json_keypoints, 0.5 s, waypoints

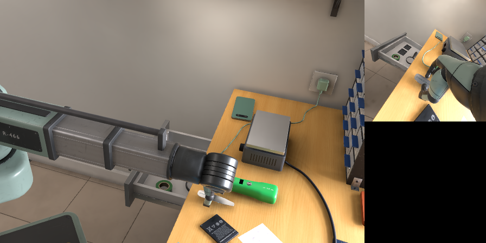R 561 -341 274, -6 7 -100, 71 70 1, 9, tips 18 29 107, 18 63 108, 6 44 65, -10 42 57. Camera 149 -921 1017, 39 72 -58, 89 -45 5
{"arm": {"points": [568.0, -349.3, 393.2, 551.1, -351.4, 273.6, 571.7, -331.0, 273.8], "thumb": [17.9, 29.3, 106.6], "index": [18.0, 63.1, 108.3], "middle": [6.3, 43.5, 65.0], "ring": [-10.5, 41.8, 57.4]}}

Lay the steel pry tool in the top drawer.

{"arm": {"points": [561.9, -343.8, 422.4, 548.5, -341.7, 302.8, 563.6, -328.6, 303.0], "thumb": [17.5, 32.7, 104.2], "index": [18.8, 57.3, 105.8], "middle": [6.3, 44.5, 63.1], "ring": [-10.5, 43.2, 55.9]}}
